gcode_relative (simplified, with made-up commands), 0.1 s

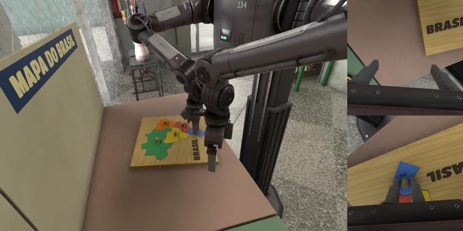R 253 -61 853, 0 0 -100, 68 74 0, 21. L 330 178 942, 0 0 -100, -72 -69 0, 110. Base. Camera 614 534 1382, -34 -77 -54, -89 45 -9

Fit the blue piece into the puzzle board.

T1 G91 G1 X0.0 Y0.0 Z0.0 A0.0 B0.0 C0.0 S35.3
